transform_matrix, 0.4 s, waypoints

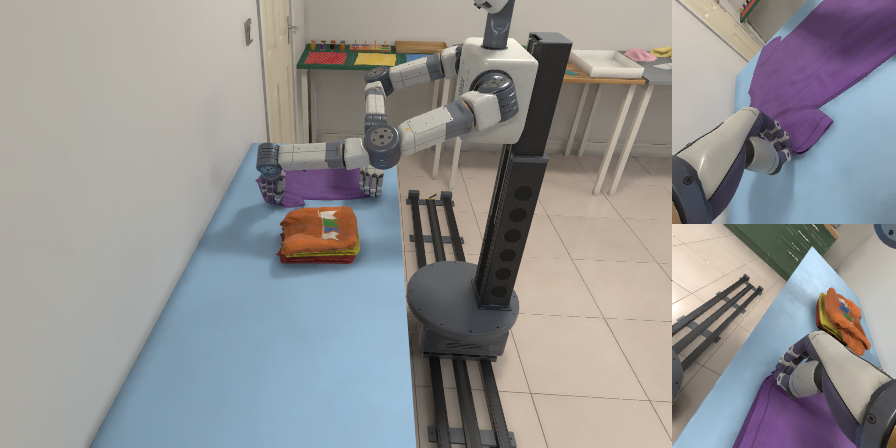R 383 136 24, 0 0 -100, 2 100 0, 0, tips 16 43 122, 21 56 125, 4 56 124, -13 52 122, -27 55 110. L 699 217 27, 6 1 -100, -7 100 0, 0, tips 15 -43 122, 21 -55 124, 4 -55 124, -12 -53 122, -28 -54 109. Base. Camera 428 1546 816, 5 -83 -55, -100 -7 1
right matrix: -1.000 0.018 0.003 0.383 0.018 1.000 0.005 0.136 -0.003 0.005 -1.000 0.024; gripper: 0.000; thumb: 0.016 0.043 0.122; index: 0.021 0.056 0.125; middle: 0.004 0.056 0.124; ring: -0.013 0.052 0.122; little: -0.027 0.055 0.110
left matrix: -0.996 -0.070 0.055 0.699 -0.070 0.998 0.005 0.217 -0.056 0.001 -0.998 0.027; gripper: 0.000; thumb: 0.015 -0.043 0.122; index: 0.021 -0.055 0.124; middle: 0.004 -0.055 0.124; ring: -0.012 -0.053 0.122; little: -0.028 -0.054 0.109
base: 0.000 0.000 0.000

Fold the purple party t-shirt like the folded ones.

right matrix: -1.000 0.017 0.002 0.383 0.017 1.000 0.005 0.135 -0.002 0.005 -1.000 0.028; thumb: 0.017 0.051 0.119; index: 0.020 0.048 0.122; middle: 0.004 0.053 0.123; ring: -0.013 0.051 0.122; little: -0.027 0.053 0.110
left matrix: -0.996 -0.070 0.055 0.699 -0.070 0.998 0.005 0.216 -0.056 0.001 -0.998 0.032; thumb: 0.016 -0.050 0.119; index: 0.021 -0.050 0.123; ring: -0.012 -0.052 0.122
